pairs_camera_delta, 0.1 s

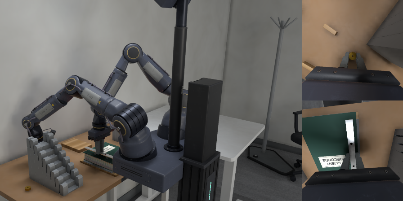R -259 254 1501, -3 96 27, -57 20 -80, 17. L -541 313 1513, 20 95 25, -8 27 -96, 22. Base. Camera 746, 4 -96 -27

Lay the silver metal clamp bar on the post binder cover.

R: position x=+4 y=+3 z=-5 rotation rx=-0.1 ry=+0.0 rz=+0.0 grip=-17 | L: position x=+0 y=+1 z=+0 rotation rx=-0.1 ry=+0.0 rz=+0.1 grip=-22 | base forward=+0 left=+0 turn_left=+0.0
